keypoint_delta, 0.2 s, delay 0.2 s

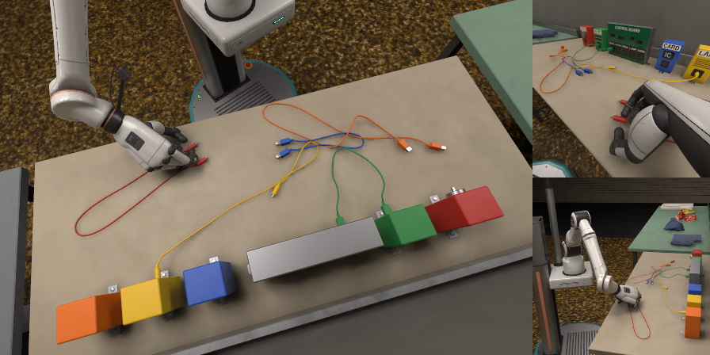R -256 691 338, 42 86 30, 58 0 -81, 14, tips 25 42 155, 24 92 156, 9 62 105, -14 57 94, -31 56 85. Base. Camera 1510, -4 94 33, 100 4 0

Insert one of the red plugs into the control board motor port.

R500501500502499497497500504t500504500i501495500m500500501r500500500l500501500 B500500500
